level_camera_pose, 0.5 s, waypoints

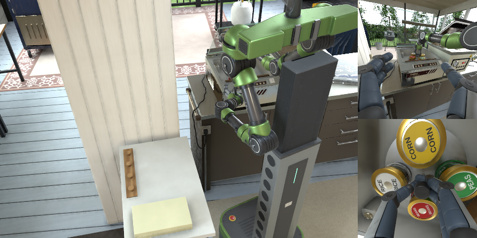R 384 1303 2142, -2 99 11, 54 10 -83, 0, tips 0 -1 142, 12 4 144, -12 3 143. L 277 1106 1629, 18 0 98, 98 0 -18, 100, tips 0 59 145, 12 -57 147, -12 -58 147. Base. Camera 2336, -3 63 78, 100 5 0
R596826785498599511554510417000t500500500i500500500m500500500 L569777657518500598598500482100t500500500i500500500m500500500 B500500500

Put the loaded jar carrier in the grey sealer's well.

R596824786498599512554511417000t500521486i500486493m500482490 L569776657518500598598500482100
